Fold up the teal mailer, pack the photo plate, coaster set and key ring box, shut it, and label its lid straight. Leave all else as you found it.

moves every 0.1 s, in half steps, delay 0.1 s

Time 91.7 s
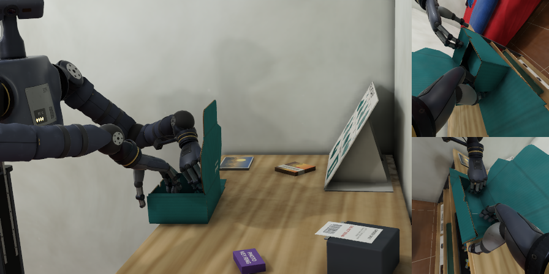C511 R462602590511599510573485566079t515500625i521593626m504595625r487594621l472595607e386543512 L490613637542590489523502597000t512458624i520446626m504447624r487448621l471449609e435590727

R520510496500462504500t501507500i500497500m500498500
R518508496500466502500t501520500i500490500m500494500
R514508497500478502500t502532497i499483500m500490500
Rt500494499i500503500m500497500
Rt499483499i500509499
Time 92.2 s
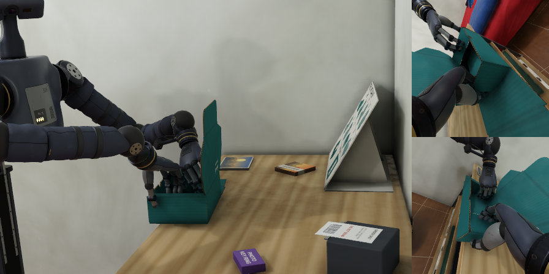C511 R466602589507599513550486585053t516519625i521583626m504591625r487592621l472593608e391545515 L490613637542590489523502597000t512458624i520446626m504447624r487448621l471449609e435590727

Rt499479499i500511499
R504506500500500502500t500492500i500504500
Rt500501500i500497500m500498500r500497500l500498501
R510510499498496502500t500505500m500497500
R516512501496490502500t500505500i500496500m500494501r500495500l500496501
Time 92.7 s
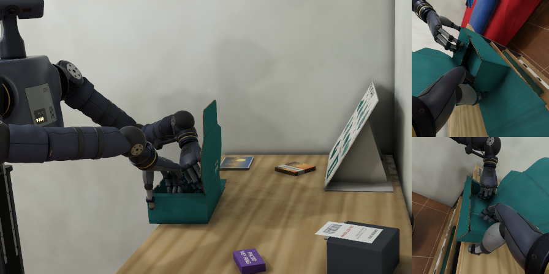C511 R466602589506599513549485586075t515501624i521592625m504591625r487591621l472592608e391545515 L490613637542590489523502597000t512458624i520446626m504447624r487448621l471449609e435590727

R518512500496488502500t500505501m500498501r500495500l500495501
R518514500496488502500t500507500i500497500
R518514500496490502500
R518512500496490502500t500503500
R518512498496490502500r500499500
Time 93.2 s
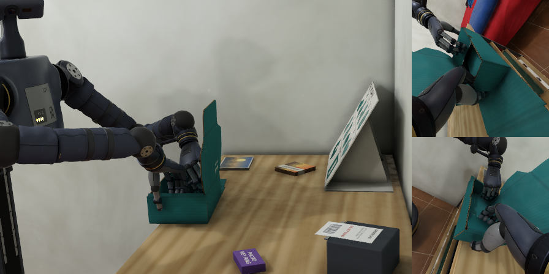C511 R468604589504599511541488591061t515511624i521586625m504588625r487585621l472586610e395547518 L490613637542590489523502597000t512458624i520446626m504447624r487448621l471449609e435590727

R518514498496490504500
R518516496492494505500
R518518496490496503500
R518518494490498503500
R518518494490498503500
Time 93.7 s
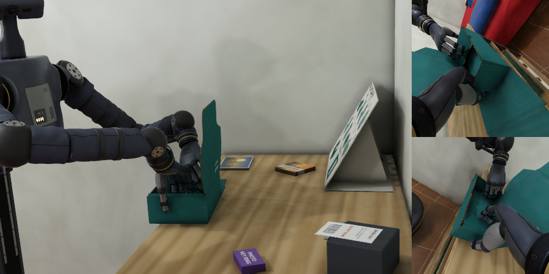C511 R472607589501600506534494594061t515512625i521586625m504589625r488585621l472586610e400547521 L490613638542590489523502597000t512458624i520446626m504447624r487448621l471449609e435590727

R516516495492498503500t500505499i500495500m500495499l500495500
R514514495494496503500
R509510493498494502500t500505500i500495500m500494500l500496500
R507506491502492500500t500504500i500495500m500495500l500497500e500500500
R505502489504490500500t500504500i500495500m500495500r500499500l500497500e498500498
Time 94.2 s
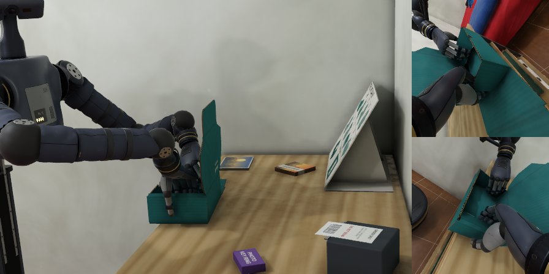C511 R474609588500600501531499595052t515516624i521583625m504585625r488585621l472581610e404548523 L490613638542590489523502597000t512458624i520446626m504447624r487448621l471449609e435590727

R505502489506490499500i500495500m500495500l500497500e500502500
R505502491506490499500t500503500i500495500m500495500l500497500e498506500
R505502491506490499500t500503500i500494500m500495500r500499500
R503502492504492500500t500503500l500498500
R503502492504494500500t500503500i500494500m500495500l500497500
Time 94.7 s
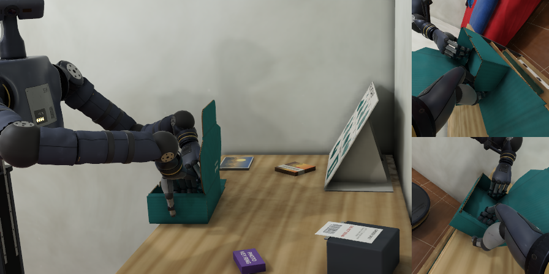C511 R474609586501600506521494598044t515521624i521579625m504580625r488584621l472577610e404549523 L490613638542590489523502597000t512458624i520446626m504447624r487448621l471449609e435590727

R503502492t500503499i500494499r500499500
R503502494t500503499i500494499m500495499l501497500
R503502494502500500500i500494499
R503502494504500500500m500496499r500499500l500498500
hold
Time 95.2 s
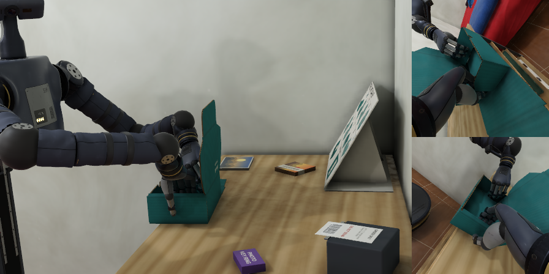C511 R474609585502600508518491598036t516525623i521576625m504576625r488582621l473573610e403550523 L490613638542590488523502597000t512458624i520446626m504447624r487448621l471449609e435590727

R506502495502500500500t500501501
Ri500495500r500499500
Rt500501500m500497500l500499500
R504502496t500502500i499494500m500496500l500498500
Rt500503499i499493499m500495499r500499500l500498500
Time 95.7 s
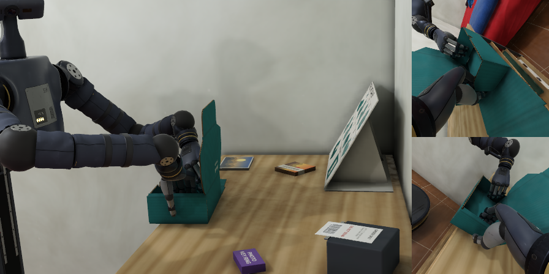C511 R474609584502599510518490598033t516527624i521575626m504575625r488581621l472571610e402550523 L490613638542590488523502597000t512458624i520446626m504447624r487448621l471449609e435590727

Rt500505499i500493499m500495499l500498500
Rt500505499i500492499m500495499r500499500l500498500
Rt500505499m500495499r500499500
Rt500505498i500492498m500495499r500499500l500498500
Rt500506498i500491498m500495499r500498500l500498500
